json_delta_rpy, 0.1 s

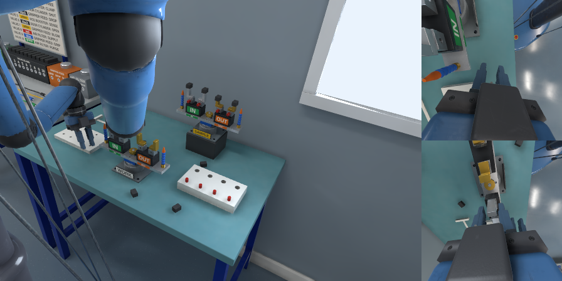R 479 174 197, 0 0 -100, -100 0 0, 31. L 400 304 103, -10 -32 -94, -96 29 0, 25. Base. Camera -227 -509 779, 76 35 -55, 47 -88 10

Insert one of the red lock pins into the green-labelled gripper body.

{"right": {"position": {"x": -0.5, "y": 0.0, "z": 9.2}, "grip": 0.37}}
